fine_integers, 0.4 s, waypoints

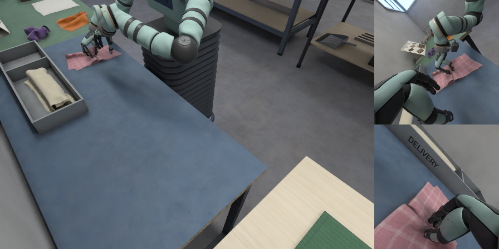R 425 -152 14, 3 0 -100, 99 -12 3, 10, tips 12 22 105, 18 45 106, 3 45 106. L 416 40 136, 2 -9 -100, -26 96 -9, 46, tips 13 -10 105, 18 -68 105, 4 -69 106. Base. Camera 737 949 679, -43 -50 -75, -76 65 0
42457,-15228,1398,23353,20797,356,1037,1215,2199,10512,1798,4476,10626,328,4517,10583,41552,3966,13580,-4087,31019,-1419,4567,1267,-1020,10470,1759,-6836,10528,363,-6856,10555,0,0,0

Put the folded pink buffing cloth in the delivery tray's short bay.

42464,-15254,1123,23333,20774,365,0,1291,3250,10340,1758,3700,10348,328,3917,10533,41609,3920,13566,-4087,31024,-1417,4549,1276,-994,10469,1754,-6879,10525,368,-6843,10551,-1,8,-1
